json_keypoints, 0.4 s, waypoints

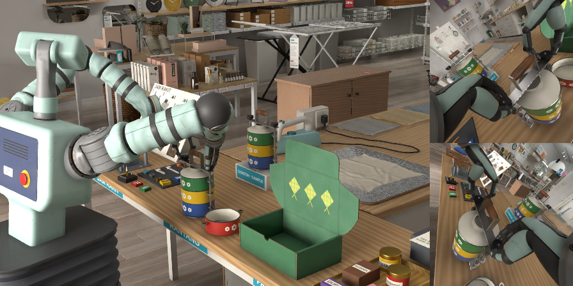R 503 -186 186, -10 19 -98, 89 46 0, 18, tips 12 24 104, 17 55 105, 3 54 105. L 528 -44 184, -9 -19 -98, -91 42 0, 18, tips 13 -24 104, 18 -54 105, 3 -54 105. Base. Camera -775 -1477 812, 68 67 -29, 69 -72 -4
{"right": {"points": [514.7, -208.4, 303.5, 485.8, -194.9, 186.2, 519.3, -177.4, 186.1], "thumb": [12.3, 24.1, 103.9], "index": [17.5, 54.6, 105.0], "middle": [3.5, 54.4, 105.0]}, "left": {"points": [538.7, -21.7, 301.5, 510.6, -36.6, 184.2, 544.9, -52.4, 184.1], "thumb": [12.6, -24.1, 103.8], "index": [17.5, -54.5, 104.7], "middle": [3.3, -54.4, 104.9]}, "base": [0.0, 0.0, 0.000]}

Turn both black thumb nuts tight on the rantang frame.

{"right": {"points": [509.9, -211.5, 303.0, 492.9, -189.5, 185.8, 514.2, -185.0, 185.5], "thumb": [16.8, 53.6, 90.9], "index": [17.0, 35.3, 97.5], "middle": [4.2, 43.7, 100.6]}, "left": {"points": [538.7, -20.9, 301.5, 517.5, -39.0, 184.2, 537.9, -48.4, 184.1], "thumb": [15.8, -47.4, 94.4], "index": [16.5, -39.0, 98.7], "middle": [4.0, -45.9, 101.8]}, "base": [0.1, 0.0, 0.000]}
